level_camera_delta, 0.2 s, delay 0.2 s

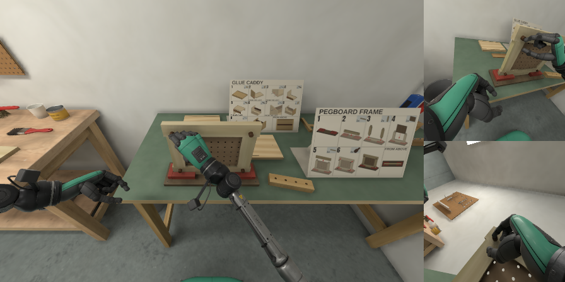R -123 327 367, -63 29 72, -34 -94 7, 13, tips 15 27 124, 15 67 125, 6 44 74, -10 40 66, -22 39 60. L -276 418 234, 75 66 -11, -6 -9 -99, 13, tips 15 -27 124, 15 -67 126, 7 -43 74, -10 -40 66, -22 -39 60. Base. Head 0 39. Camera 558, 0 66 75, 100 0 0

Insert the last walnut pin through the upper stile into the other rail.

R501499493500500500510t500491500i500509500m500500500r500500499l500500500 L500500500t500500500i500500500m500500500r500500500l500500500 B500500500 E500500
